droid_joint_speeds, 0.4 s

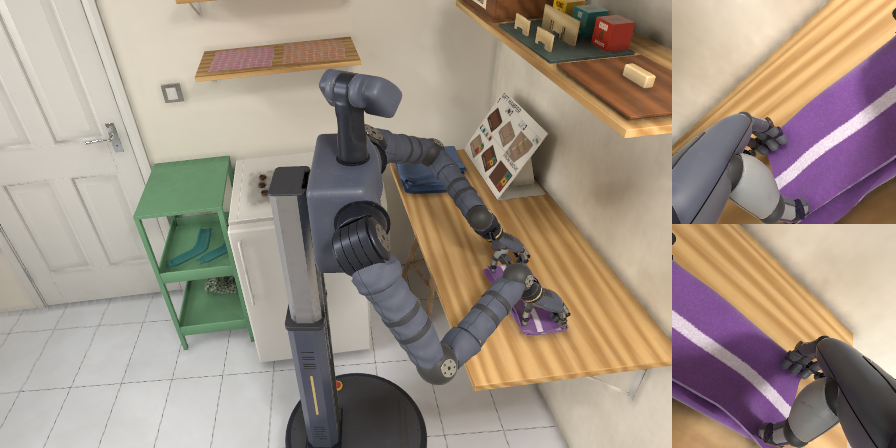R joints 28 17 -44 98 13 -73 32, 547 -58 33, 0 0 -100, 97 25 0, 70, tips 15 4 124, 21 89 125, 4 89 125, -13 90 121, -28 91 108. L joints 56 43 -88 111 22 -74 87, 506 156 34, 0 0 -100, -99 -13 0, 70, tips 15 -4 124, 21 -89 125, 4 -89 125, -13 -90 122, -26 -88 109. Torso joints 828. Base. Camera 110 -1043 1103, -9 80 -59, 100 6 -7

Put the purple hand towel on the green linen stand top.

[-0.01, -0.01, -0.01, -0.03, -0.01, 0.03, 0.00, 0.27, 0.000, 0.000, 0.000, 0.000, 0.000, 0.000, 0.000, 0.000, 0.000, 0.000, 0.000, 0.000, 0.000, 0.000, 0.000, -0.02, -0.01, 0.00, -0.04, -0.02, 0.03, 0.00, 0.27, 0.000, 0.000, 0.000, 0.000, 0.000, 0.000, 0.000, 0.000, 0.000, 0.000, 0.000, 0.000, 0.000, 0.000, 0.000, 0.000, 0.000, 0.000, 0.000]
